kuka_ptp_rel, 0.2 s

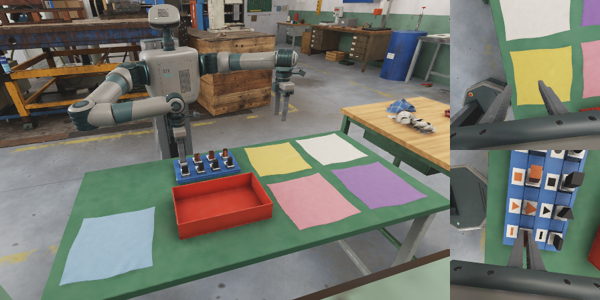R joints 82 38 -83 114 -95 94 -1, 544 -160 59, 0 0 -100, 97 -24 0, 8. L joints 95 48 -82 95 95 -101 -56, 632 312 187, 0 0 -100, 97 -24 0, 63. Torso joints 629. Base. Camera 1463 -445 653, -76 41 -51, 49 87 -3

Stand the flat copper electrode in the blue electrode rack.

R: PTP_REL {A1 -0.49, A2 0.09, A3 -0.27, A4 0.01, A5 -0.58, A6 -0.38, A7 -0.08}
R: GRIP(0.1)
